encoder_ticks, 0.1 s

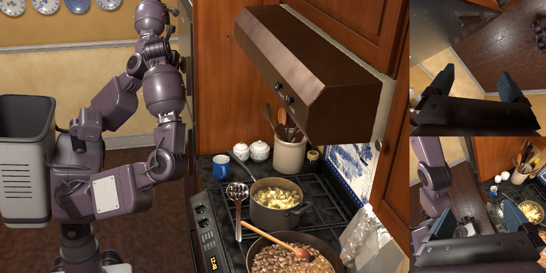R joints 120 50 -29 89 -68 90 15, 450 -25 1608, 25 76 -61, 95 -30 1, 94. L joints 144 22 79 67 -123 -108 59, 458 507 1592, 16 31 -94, -67 -66 -34, 86. Torso joints 234. Camera 350 -1418 2139, 14 85 -50, 99 -16 -1
3411,2623,1713,3056,1278,3068,2218,94,3689,2293,2947,2810,649,822,2715,86,234

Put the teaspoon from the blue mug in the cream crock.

3411,2623,1714,3056,1279,3067,2217,94,3640,2306,2869,2810,717,773,2685,86,234
